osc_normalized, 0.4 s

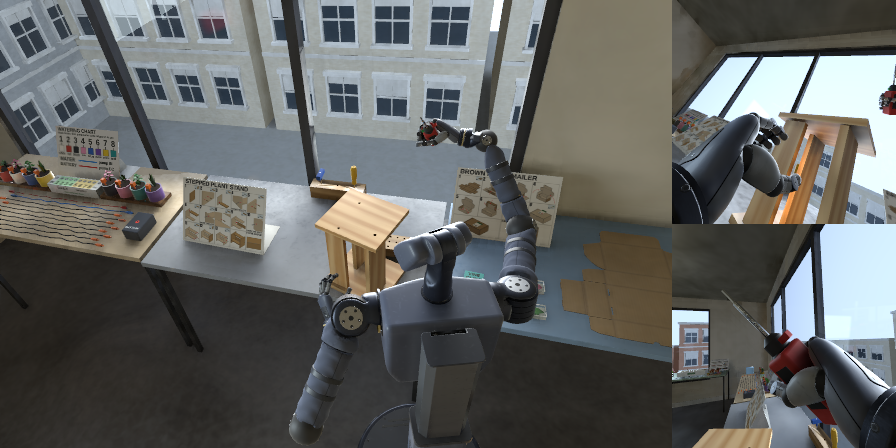R 628 -60 1398, -5 91 -41, 64 34 68, 0, tips 24 33 125, 21 47 113, 6 33 95, -8 32 95, -26 44 104. L 361 244 1008, 82 -57 5, -39 -62 -68, 56, tips 15 -12 124, 21 -83 126, 4 -83 125, -13 -83 121, -27 -85 109. Base. Camera -663 232 2225, 74 1 -67, -6 -100 -8

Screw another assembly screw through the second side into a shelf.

[0.225, -0.031, -0.184, -0.272, -0.380, -0.007, 1.00, 0.000, 0.000, 0.000, 0.000, 0.000, 0.000, 0.000, 0.000, 0.000, 0.000, 0.000, 0.000, 0.000, 0.000, 0.000, 0.010, -0.036, -0.023, 0.356, -0.305, 0.067, -0.17, 0.000, 0.000, 0.000, 0.000, 0.000, 0.000, 0.000, 0.000, 0.000, 0.000, 0.000, 0.000, 0.000, 0.000, 0.000, 0.000, 0.000, 0.000]
